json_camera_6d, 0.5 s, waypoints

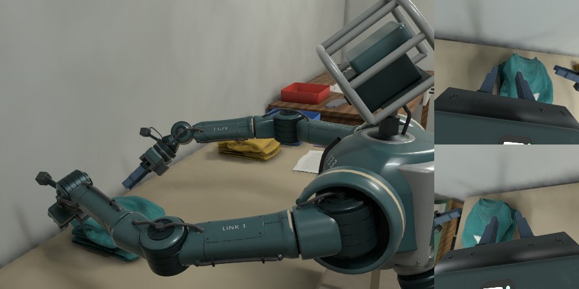R -249 111 1534, -72 69 -5, 5 13 99, 38. L -355 176 1335, -25 41 88, 67 -58 46, 39. Base. Camera 676, 0 -95 -30
{"right": {"position": [-0.249, 0.111, 1.534], "rotation": [-0.688, -0.714, 0.127, 0.052, 0.126, 0.991], "gripper": 0.038}, "left": {"position": [-0.355, 0.176, 1.335], "rotation": [-0.694, -0.708, 0.126, 0.673, -0.578, 0.461], "gripper": 0.039}, "base": [0.000, 0.000, 0.000]}

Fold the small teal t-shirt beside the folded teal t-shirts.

{"right": {"position": [-0.272, 0.147, 1.529], "rotation": [-0.675, -0.730, 0.103, 0.033, 0.110, 0.993], "gripper": 0.038}, "left": {"position": [-0.356, 0.196, 1.383], "rotation": [-0.678, -0.727, 0.104, 0.681, -0.569, 0.461], "gripper": 0.039}, "base": [0.000, 0.000, 0.000]}
